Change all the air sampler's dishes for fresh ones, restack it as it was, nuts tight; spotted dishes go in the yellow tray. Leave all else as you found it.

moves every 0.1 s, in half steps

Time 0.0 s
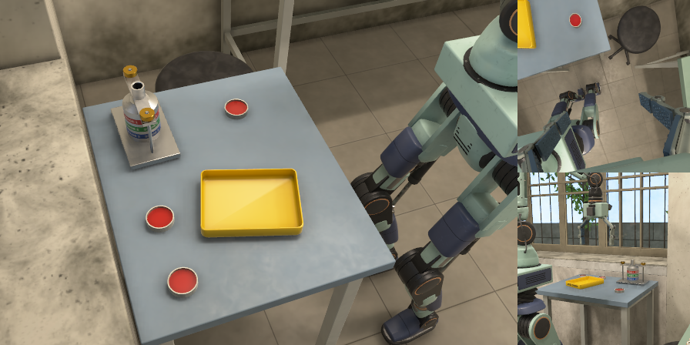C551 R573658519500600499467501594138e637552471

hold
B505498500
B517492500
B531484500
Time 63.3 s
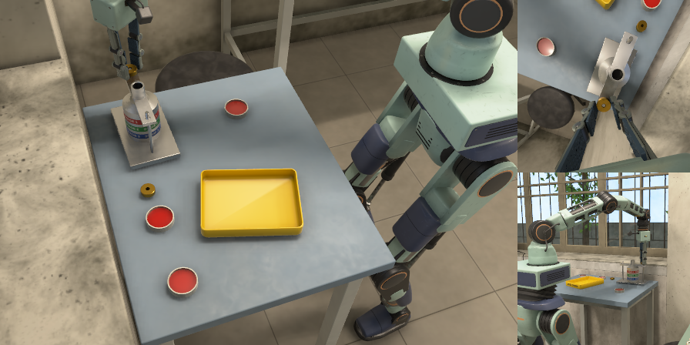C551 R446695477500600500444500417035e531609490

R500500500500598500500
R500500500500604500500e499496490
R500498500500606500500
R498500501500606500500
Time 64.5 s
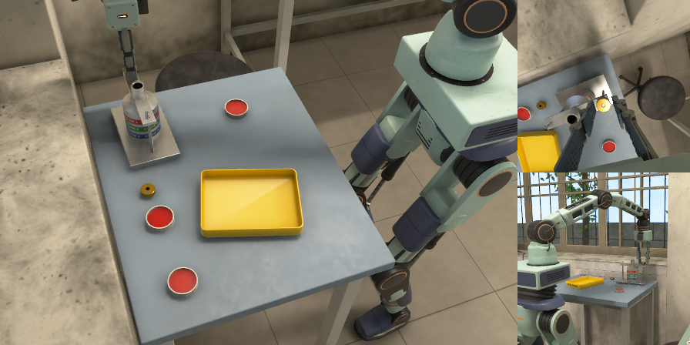C551 R446695477499600500483500599039e532605481

R500502500500604500500
R501502502500606500500
R502500499498606501500e501496492
R500500500498606501500
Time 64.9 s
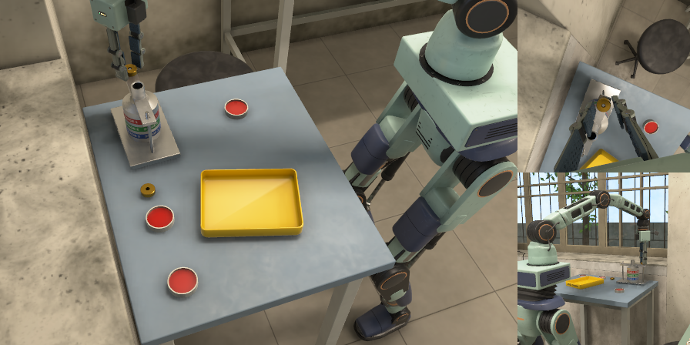C551 R446695477500600500559500581039e531604477

R500500500500606500500
R499498498500606500500
R500500500498604501500
R500500500498606501500
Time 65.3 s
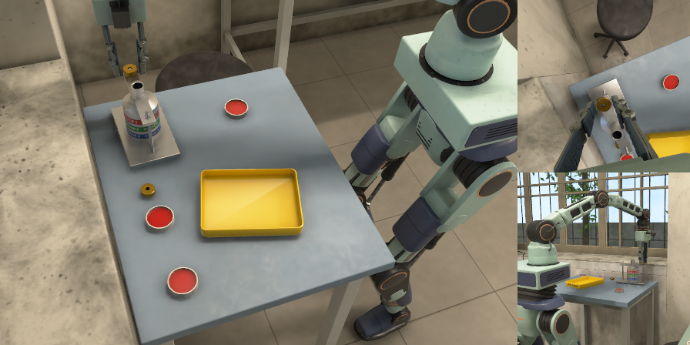C551 R446695477500600500599500514039e531604474

R500500500500606500500
R499500498500604500500
R500500500500606500500
R501500502498606501500
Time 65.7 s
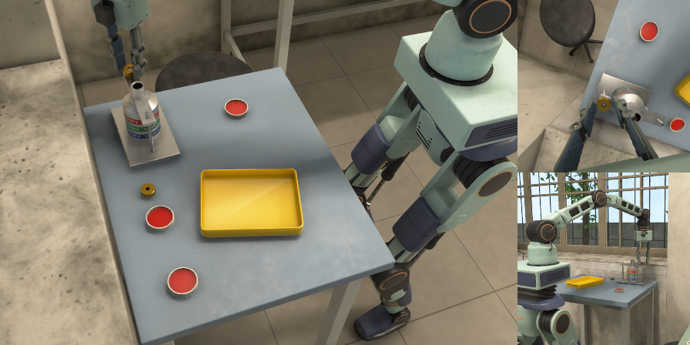C551 R446695477500600500579500438039e531605470

R500502500498598501500
R500500500500562500500
hold
R500500500500502500500
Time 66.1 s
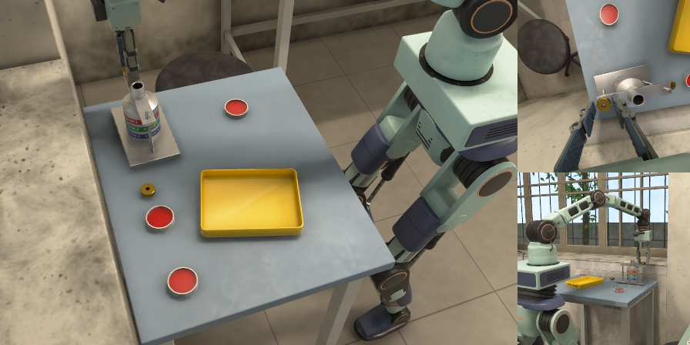C551 R446695477500600500542500409039e531605468

R500500500500500500500
R500500500
R500500500500496500482
R500500500500474500500
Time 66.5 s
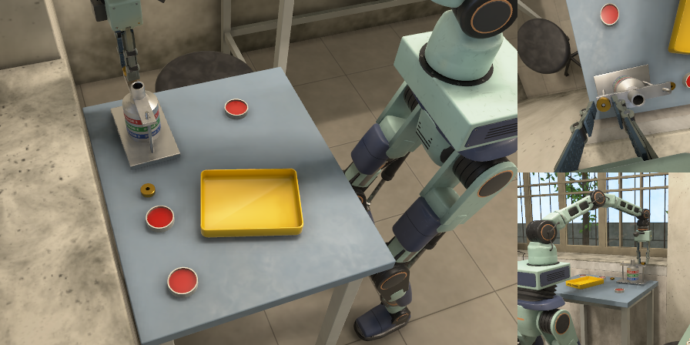C551 R446695477500600500545500411032e531605468

R500500500500448500500
R500500500500422500500
R500500500502404499500
R500500500502398499491
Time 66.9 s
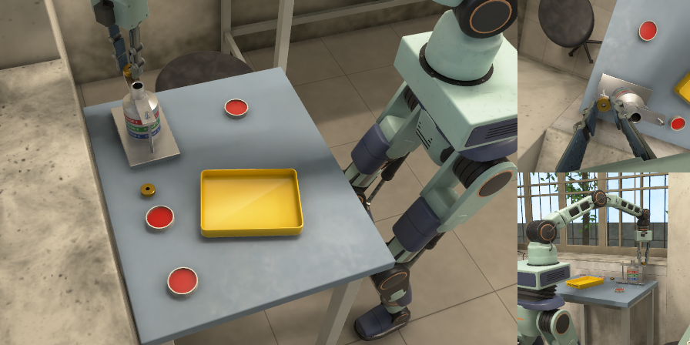C551 R446695477500600500589500454028e531605470

R500500500500394500500
R500500500500394500500e501496526
R500500500500394500500
R498500501500394500500
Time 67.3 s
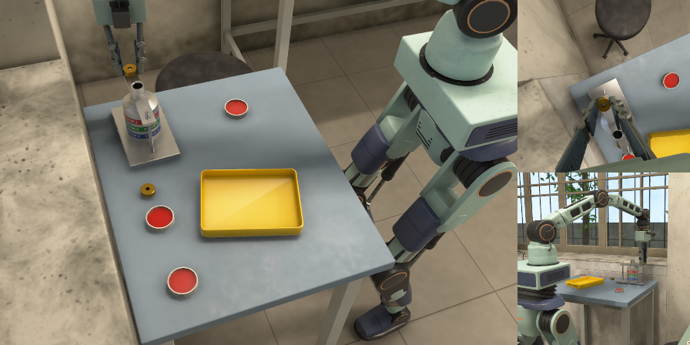C551 R446695477500600500595500532028e531604474

R498500501500394500500
R498500501500394500500
R498500501502394499500
R498500501502394499500
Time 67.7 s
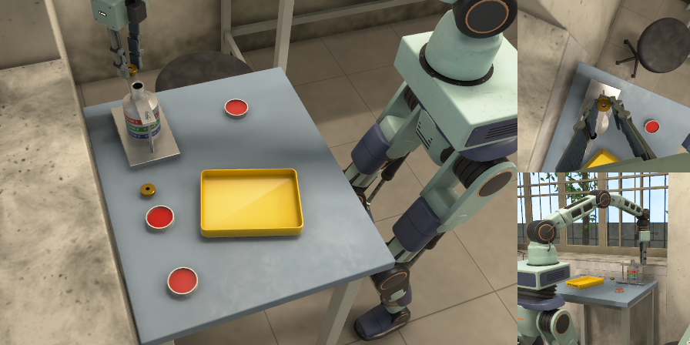C551 R446695477500600500552500586028e532604478

R498500501502396499500
R498500501502394499500
R498500501501394502500
R500500500501394502500
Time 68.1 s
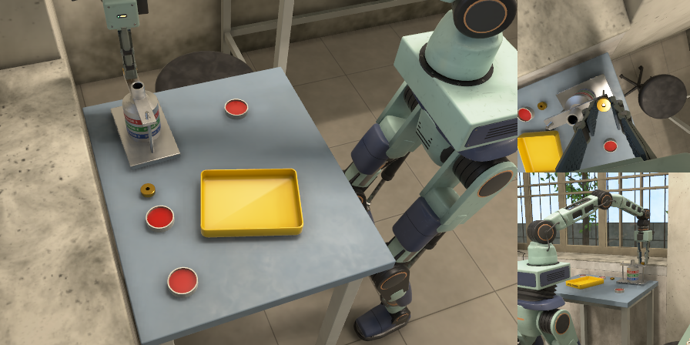C551 R446695477500600500465500594028e531605481

R500500500503394500500
R500500500502394499500
R500500500500396500500
R500500500500394500500
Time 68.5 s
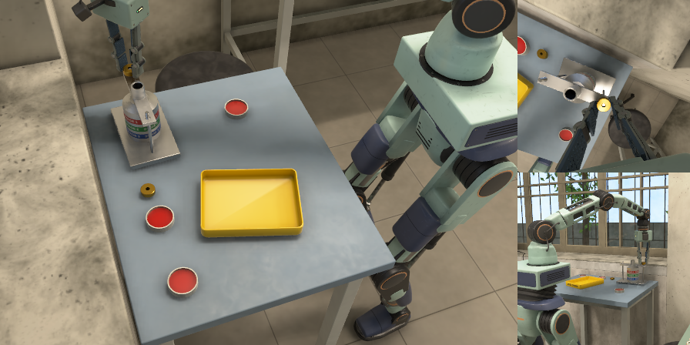C551 R446695477500600500408500540028e531606484

R500500500500394500500e499508520
R500500500500394500500
R500500500500394500500
R500500500500396500500
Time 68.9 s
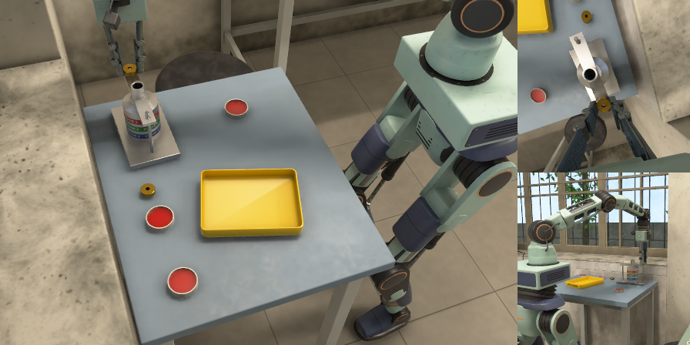C551 R446695477500600500407500462028e531608488

R500500500500396500500
R500500500503394500500
R500500500503402500500
R500500500500438500500
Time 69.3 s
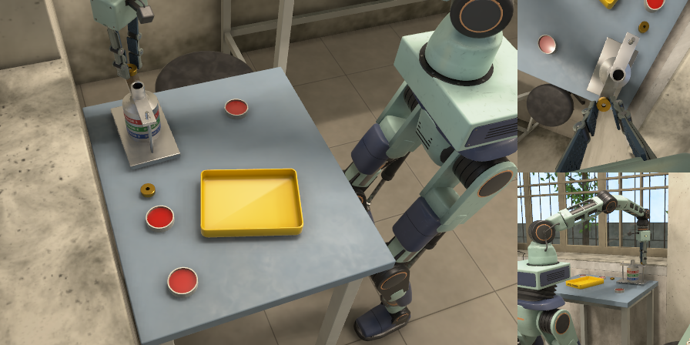C551 R446695477499600500457500410028e531609490

hold
hold
R500500500500500500500
R500500500500504500511
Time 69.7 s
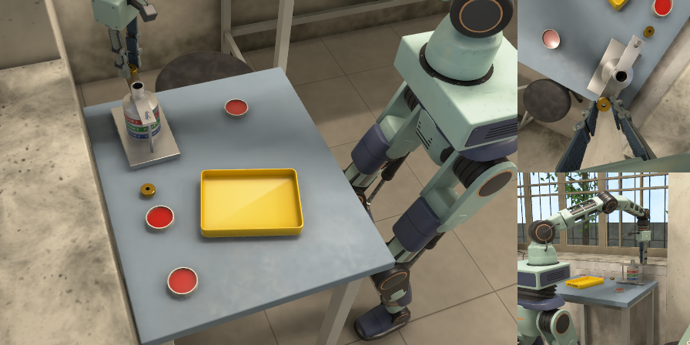C551 R446695477499600500460500408028e531609491

R500500500500524500500
R500500500500550500500
R500500500500578500500e499500496
R500500500500598500500
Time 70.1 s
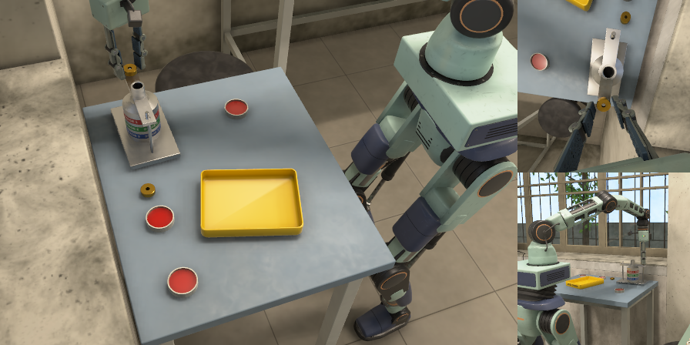C551 R446695477500600500424500435039e531609490

R501500502497604500500
R500500500498606501500
R500500500500606500500
R499500498500606500500
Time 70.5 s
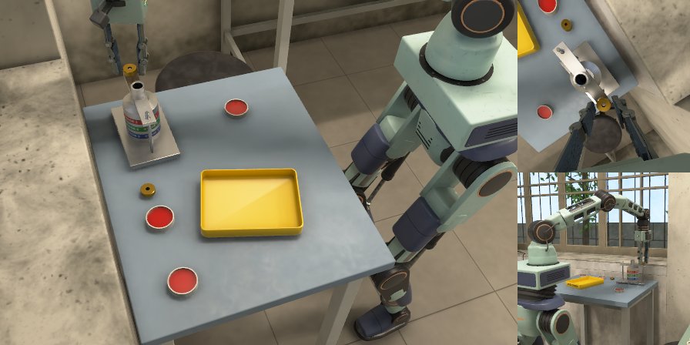C551 R446695477500600500400500510039e531607487

R500500500500606500500
R500500500498604501500
R500500500498604501500
R500500500499606498500
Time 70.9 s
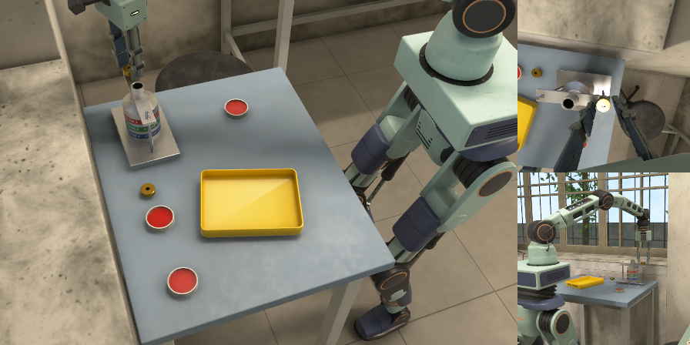C551 R446695477500600500438500578039e532605484

R500500500499606498500
R502500499500604500500
R500498500501606502500
R502500499498604501500
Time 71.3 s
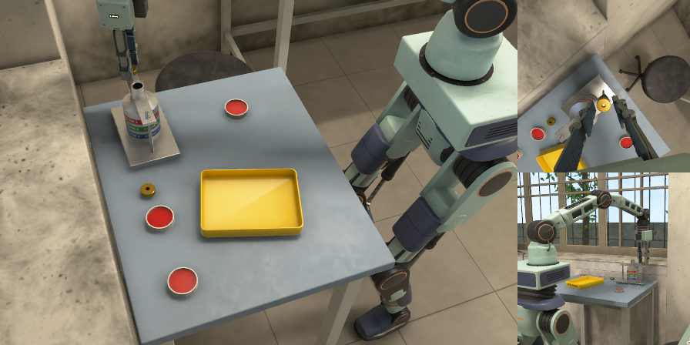C551 R446695477500600500513500599039e531605479

R500502500498604501500
R498500501500604500500e499502490
R499500498500604500500
R500502500498606501500
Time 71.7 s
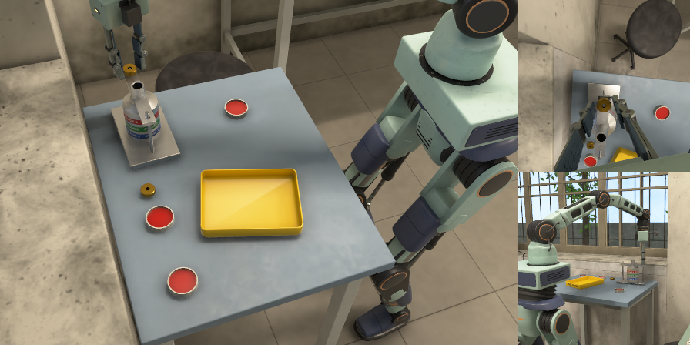C551 R446695477500600500580500560039e531605477

R500500500498606501500
R500498500500606500500
R500500500500606500500
R500502500498604501500
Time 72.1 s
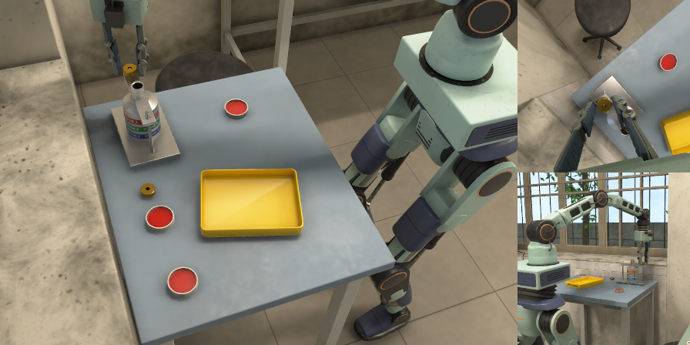C551 R446695477500600500599500484039e531604473

R500500500498606501500
R500500500500604500500
R502500499500606500500
R500500500500600500500
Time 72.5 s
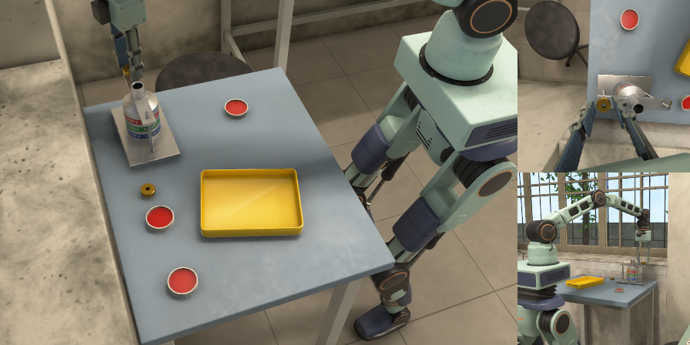C551 R446695477500600500565500424039e531605469

R500500500500560500500
R500502500500522500500
hold
hold
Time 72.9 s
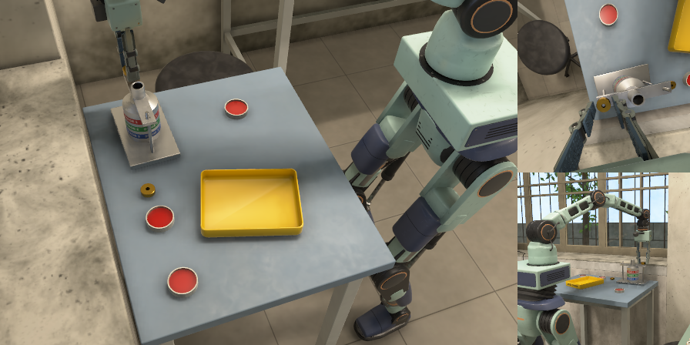C551 R446695477500600500542500409039e531605468

R500500500500474500481
R500500500500446500500
R500498500500420500500
R500498500500404500500
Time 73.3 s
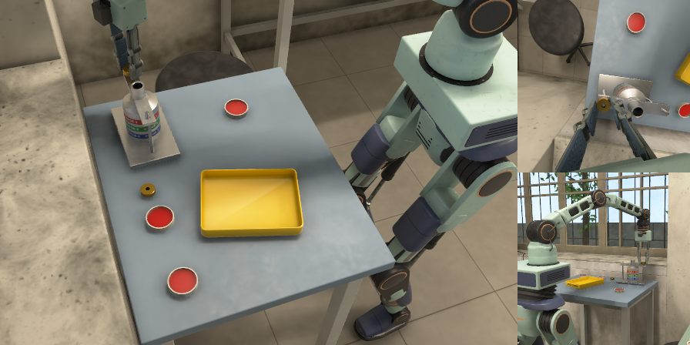C551 R446695477500600500578500438029e531605469

R500498500500398500500
R500498500500396500500
R500498500502392499500
R500498500502394499500e500502524
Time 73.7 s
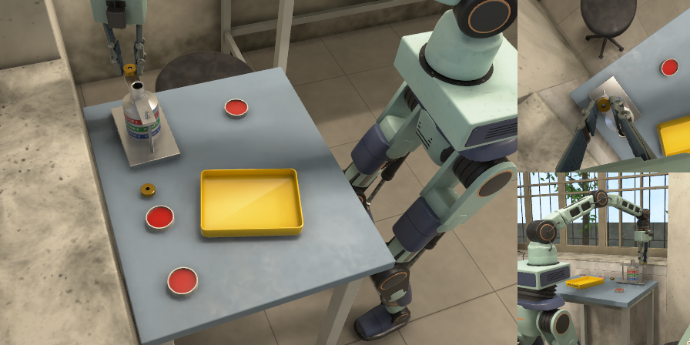C551 R446695477500600500599500512028e531604472

R500498500500394500500
R500498500500394500500
R500498500502394499500
R500496500502394499500
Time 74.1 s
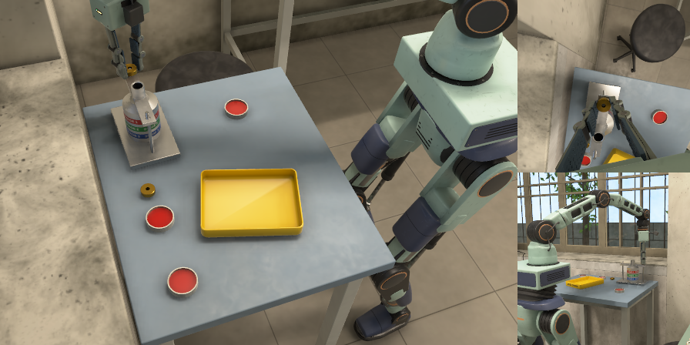C551 R446695477499600500560500580028e532604477

R498496501502396499500
R498496501502396499500
R498496501502394499500
R500496500500394500500
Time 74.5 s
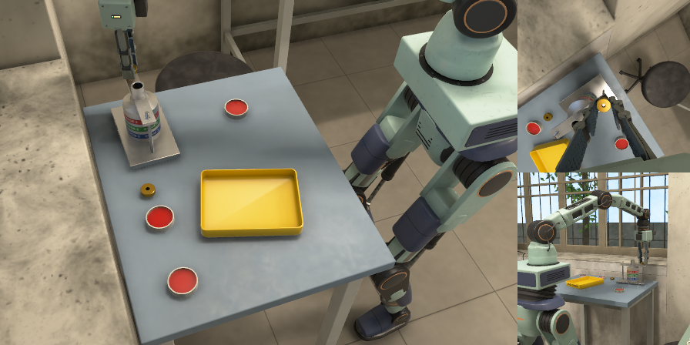C551 R446695477500600500485500599028e531605481

R500496500500394500500
R500496500501392502500
R500496500501394502500
R500496500500394500500
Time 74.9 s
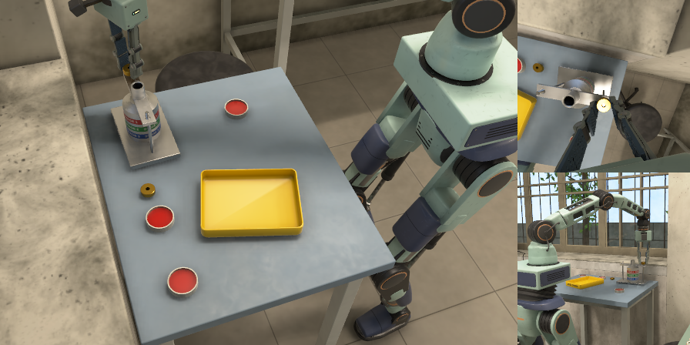C551 R446695477500600500419500558028e532606484

R500496500502394499500
R500496500501394502500
R500496500500394500500
R500498500500394500500e499510520
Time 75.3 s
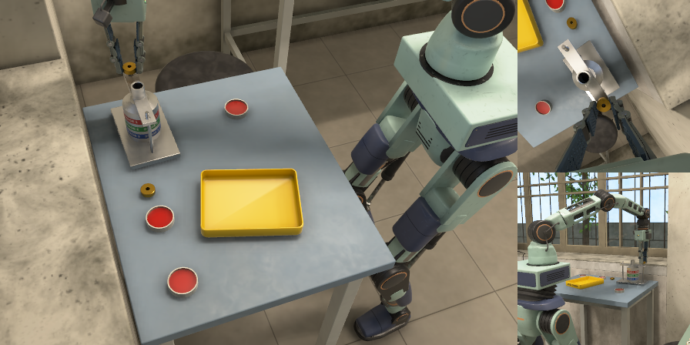C551 R446694477500600500402500481028e532607487

R500502500502394499500
R501500502502396499500
R500500500500394500500
R500500500500400500500
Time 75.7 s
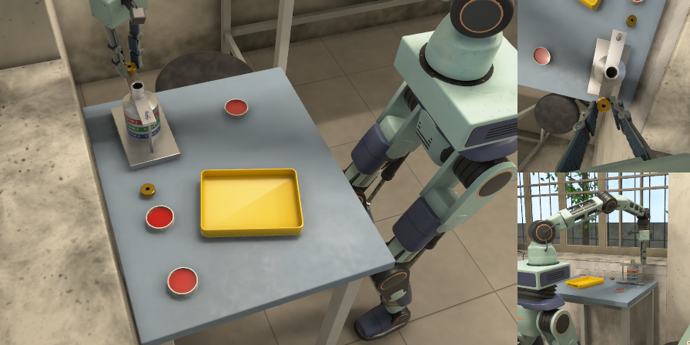C551 R446694477500600500445500417028e531609490

R500500500500438500500
hold
R500500500500498500500
hold
R500498500
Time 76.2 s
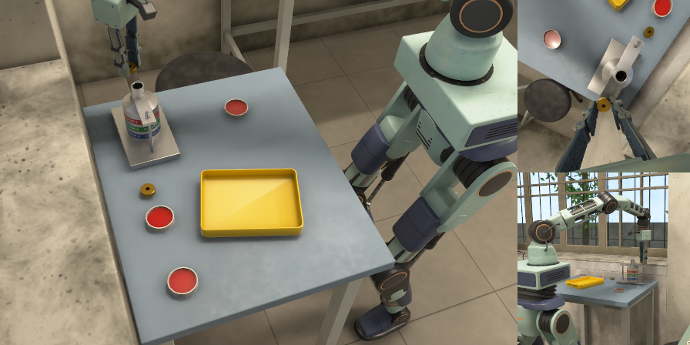C551 R446694477500600500460500408028e531609491

R500488500
R502474499500502500500
R502452499500508500500
R502432499500520500500
